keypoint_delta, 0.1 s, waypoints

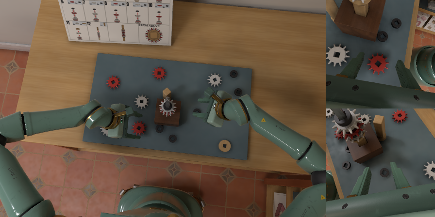R 107 1016 230, -53 82 22, 36 -2 93, 43. L -113 1063 172, 58 82 -5, -7 -1 -100, 70. Base. Camera 1125, -2 98 22, 100 2 0

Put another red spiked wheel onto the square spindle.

R500500500499499500500499500 L500503499500500501498500501 B500500500
